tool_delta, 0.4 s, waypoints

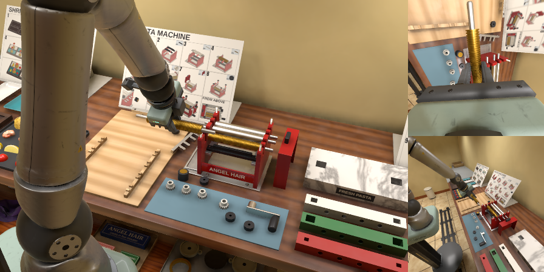R -68 577 854, 16 88 46, 29 -48 82, 24. Base. Camera 777, 1 59 81, 100 -2 0

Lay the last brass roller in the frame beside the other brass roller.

R382538554464500500476 B500500500
